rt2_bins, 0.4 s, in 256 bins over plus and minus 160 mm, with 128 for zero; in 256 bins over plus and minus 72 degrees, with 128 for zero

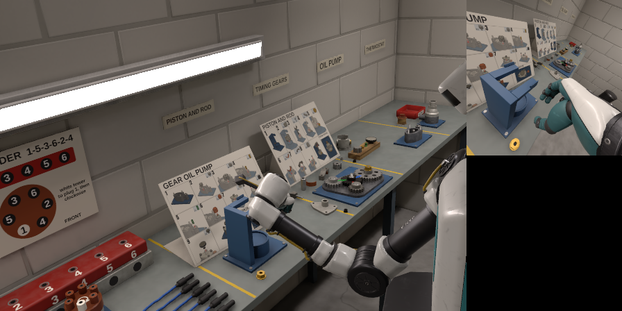R 522 -368 1008, 29 -13 -95, -5 -99 12, 38, tips 15 20 124, 23 73 125, 6 73 125, -10 40 66, -22 39 60. Base. Camera 101 715 1695, 40 -83 -38, -91 -40 -9

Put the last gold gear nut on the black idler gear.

0 137 154 88 140 152 113 156 128 128 128 128 128 128 128 128 128 128 128 128 128 128 128 128 128 128
